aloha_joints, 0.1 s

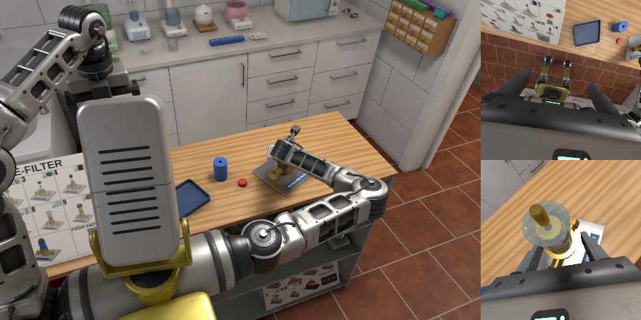R joints 97 87 -106 110 45 -62 73, 471 -508 79, 55 -40 -73, -59 -81 0, 74. L joints 161 0 -126 58 -16 109 -132, 341 13 464, 0 0 -100, 0 -100 0, 110. Torso joints 407. Base. Camera -332 -29 931, 68 -26 -68, -35 -94 1
[2.810, -0.005, -2.191, 1.018, -0.281, 1.909, -2.312, 1.00, 1.685, 1.510, -1.855, 1.914, 0.793, -1.090, 1.275, 0.67, 0.407, 0.000, 0.000, 0.000]

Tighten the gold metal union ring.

[2.810, -0.005, -2.191, 1.018, -0.282, 1.909, -2.313, 1.00, 1.671, 1.609, -1.831, 1.873, 0.992, -0.836, 0.822, 0.67, 0.407, 0.000, 0.000, 0.000]
